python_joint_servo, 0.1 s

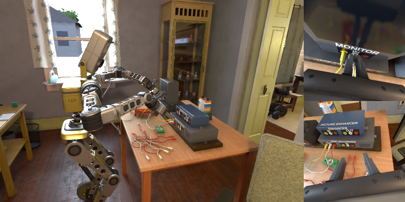R joints 108 97 -100 123 -99 49 15, 452 -366 1000, 74 20 -64, 26 -96 0, 47. L joints 98 33 -103 91 -124 60 69, 622 130 949, 69 -3 -72, -5 -100 0, 9. Torso joints 350. Base. Camera 27 -1261 1409, 33 89 -31, 94 -34 2
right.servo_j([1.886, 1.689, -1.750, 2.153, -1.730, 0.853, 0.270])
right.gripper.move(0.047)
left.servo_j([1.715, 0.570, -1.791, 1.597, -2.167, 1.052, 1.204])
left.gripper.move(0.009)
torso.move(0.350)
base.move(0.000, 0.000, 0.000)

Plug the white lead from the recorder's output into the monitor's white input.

right.servo_j([1.884, 1.684, -1.752, 2.147, -1.730, 0.850, 0.270])
left.servo_j([1.708, 0.560, -1.790, 1.568, -2.174, 1.034, 1.193])
left.gripper.move(0.000)
